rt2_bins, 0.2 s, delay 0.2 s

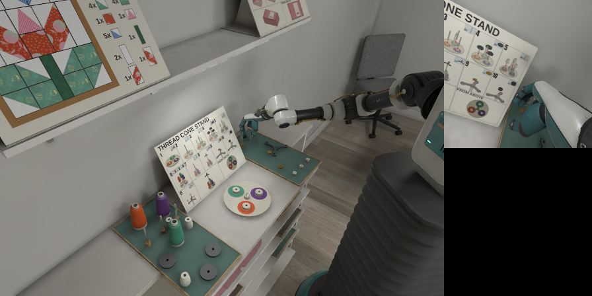R 435 -571 161, 18 7 -98, 55 -84 4, 32, tips 15 23 124, 24 70 125, 6 70 125, -10 40 66, -21 39 60. Base. Camera 750 516 941, -14 -78 -61, -99 17 1

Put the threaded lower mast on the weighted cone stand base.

0 122 110 132 131 125 113 169 128 128 128 128 128 128 128 128 128 128 128 128 128 128 128 128 128 128
